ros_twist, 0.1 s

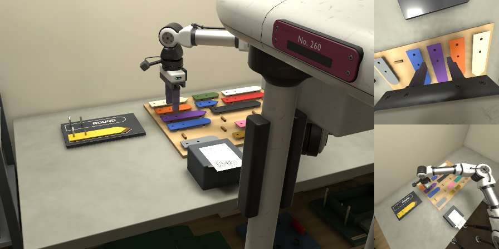R 800 51 72, 0 0 -100, 100 -2 0, 50. Base. Camera -343 493 620, 82 -35 -45, -39 -92 1

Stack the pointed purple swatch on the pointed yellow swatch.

twist: {linear: {x: 0.002, y: -0.030, z: -0.036}, angular: {x: 0.00, y: 0.00, z: 0.00}}
gripper: {position: 0.050}
cmd_vel: {linear: {x: 0.000, y: 0.000}, angular: {z: 0.00}}
